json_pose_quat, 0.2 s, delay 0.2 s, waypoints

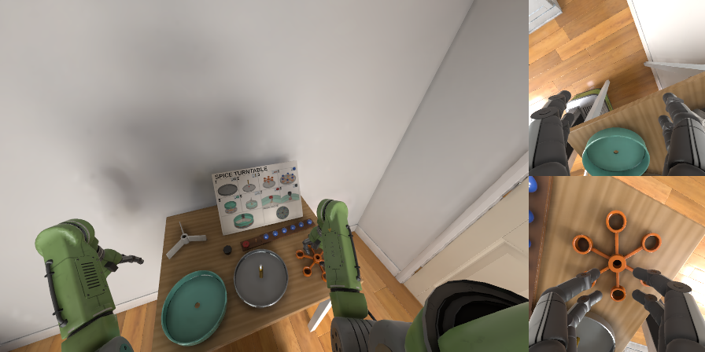R 432 -300 69, 0 0 -100, -84 -54 0, 45, tips 18 -31 147, 18 31 146, -18 31 146, -18 -31 146. L 451 397 119, 0 0 -100, 94 -34 0, 126, tips 19 74 147, 18 -74 147, -18 -73 147, -18 73 147. Base. Camera 117 -17 750, 77 -16 -61, -20 -98 0
{"right": {"position": [0.432, -0.300, 0.069], "rotation": [0.000, -0.877, 0.480, 0.000], "gripper": 0.045, "thumb": [0.018, -0.031, 0.147], "index": [0.018, 0.031, 0.146], "middle": [-0.018, 0.031, 0.146], "ring": [-0.018, -0.031, 0.146]}, "left": {"position": [0.451, 0.397, 0.119], "rotation": [0.000, 0.818, 0.575, -0.003], "gripper": 0.126, "thumb": [0.019, 0.074, 0.147], "index": [0.018, -0.074, 0.147], "middle": [-0.018, -0.073, 0.147], "ring": [-0.018, 0.073, 0.147]}, "base": [0.000, 0.000, 0.000]}

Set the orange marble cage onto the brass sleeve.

{"right": {"position": [0.431, -0.300, 0.044], "rotation": [0.001, -0.876, 0.482, 0.000], "gripper": 0.046, "index": [0.018, 0.031, 0.147], "middle": [-0.018, 0.031, 0.147], "ring": [-0.018, -0.031, 0.147]}, "left": {"gripper": 0.113, "thumb": [0.019, 0.066, 0.147], "index": [0.018, -0.066, 0.147], "middle": [-0.018, -0.067, 0.147], "ring": [-0.018, 0.067, 0.147]}}
